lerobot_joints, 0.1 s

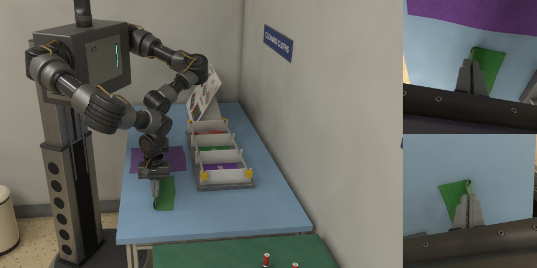R joints 80 25 -113 106 -66 -15 52, 443 -187 868, 0 0 -100, -90 -45 0, 2. L joints 79 -6 -116 106 -69 -17 137, 341 0 863, 0 0 -100, 90 44 0, 2. Torso joints 836. Base. Camera 1083 -1252 1662, -36 84 -41, 92 40 1
{"right_j1.pos": 80.5, "right_j2.pos": 25.4, "right_j3.pos": -113.2, "right_j4.pos": 105.6, "right_j5.pos": -65.9, "right_j6.pos": -15.3, "right_j7.pos": 52.2, "right_grip.pos": 2, "left_j1.pos": 78.8, "left_j2.pos": -5.6, "left_j3.pos": -116.3, "left_j4.pos": 105.6, "left_j5.pos": -68.5, "left_j6.pos": -17.3, "left_j7.pos": 136.8, "left_grip.pos": 2, "t1.pos": 836.3, "forward.pos": 0.0, "left.pos": 0.0, "turn_left.pos": 0.0}

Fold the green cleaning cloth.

{"right_j1.pos": 77.2, "right_j2.pos": 27.1, "right_j3.pos": -113.7, "right_j4.pos": 107.0, "right_j5.pos": -64.7, "right_j6.pos": -19.3, "right_j7.pos": 51.5, "right_grip.pos": 1, "left_j1.pos": 75.9, "left_j2.pos": -7.7, "left_j3.pos": -118.0, "left_j4.pos": 104.2, "left_j5.pos": -67.9, "left_j6.pos": -19.8, "left_j7.pos": 137.8, "left_grip.pos": 1, "t1.pos": 836.1, "forward.pos": 0.0, "left.pos": 0.0, "turn_left.pos": 0.0}
